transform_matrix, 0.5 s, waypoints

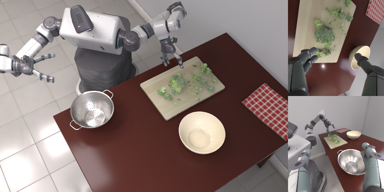R 605 -38 369, -34 91 -22, 94 34 -5, 126, tips 0 -75 146, 12 74 147, -12 74 147. L 319 546 225, 22 42 -88, 42 77 48, 96, tips 0 57 145, 12 -55 146, -12 -56 147. Camera 1453 614 1587, -54 -11 -83, -23 97 2
right matrix: -0.032 0.940 -0.340 0.605 0.227 0.338 0.913 -0.038 0.973 -0.048 -0.224 0.369; gripper: 0.126; thumb: 0.000 -0.075 0.146; index: 0.012 0.074 0.147; middle: -0.012 0.074 0.147
left matrix: -0.880 0.418 0.224 0.319 0.474 0.773 0.420 0.546 0.002 0.477 -0.879 0.225; gripper: 0.096; thumb: 0.000 0.057 0.145; index: 0.012 -0.055 0.146; middle: -0.012 -0.056 0.147

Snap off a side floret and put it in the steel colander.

right matrix: -0.033 0.940 -0.340 0.605 0.226 0.338 0.913 -0.038 0.973 -0.046 -0.224 0.369
left matrix: -0.997 -0.053 0.052 0.305 -0.041 0.974 0.223 0.563 -0.063 0.220 -0.974 0.170; index: 0.012 -0.056 0.146; middle: -0.012 -0.056 0.146
